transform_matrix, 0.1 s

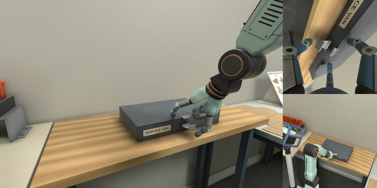R 401 -3 61, 61 0 -79, 79 0 61, 102, tips 0 -59 147, 51 29 146, -51 29 147. Base. Camera 36 352 268, 89 -39 -23, -40 -91 0
matrix: 0.000 0.795 0.607 0.401 1.000 0.002 -0.002 -0.003 -0.003 0.607 -0.795 0.061; gripper: 0.102; thumb: 0.000 -0.059 0.147; index: 0.051 0.029 0.146; middle: -0.051 0.029 0.147
base: 0.000 0.000 0.000

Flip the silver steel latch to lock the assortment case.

matrix: 0.000 0.795 0.607 0.401 1.000 0.000 0.000 -0.001 0.000 0.607 -0.795 0.061; gripper: 0.103; thumb: 0.000 -0.060 0.147; index: 0.051 0.030 0.146; middle: -0.052 0.029 0.147
